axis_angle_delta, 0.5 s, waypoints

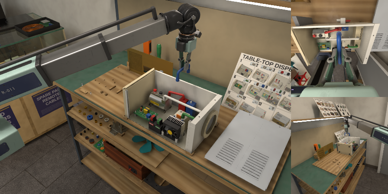R 774 -467 308, 0 0 -100, 1 -100 0, 10. Base. Camera -32 -926 829, 61 52 -60, 63 -77 -2

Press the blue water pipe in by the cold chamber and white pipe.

position: -0.5 -3.4 -12.4; rotation: -0.67 0.23 -0.71 0.7; gripper: 0.0
base: 0.0 0.0 0.0
